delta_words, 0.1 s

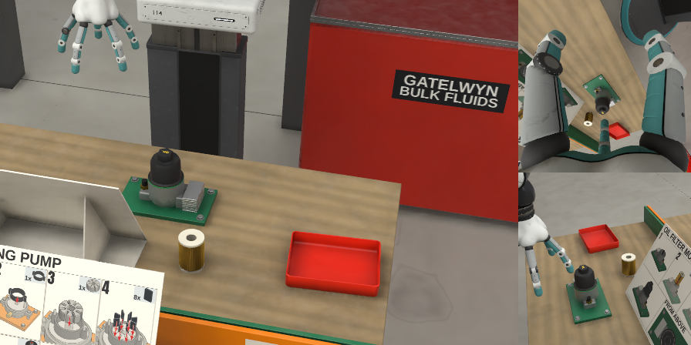R -338 1000 1796, 0 100 0, 99 0 -15, 158, tips 0 -90 147, 85 -28 147, 53 73 147, -53 73 147, -85 -28 147. Base. Camera 1304, 2 60 80, 100 -4 0

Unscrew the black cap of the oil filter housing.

R right 3 down 1 near 3 tipaway 0 B531530500
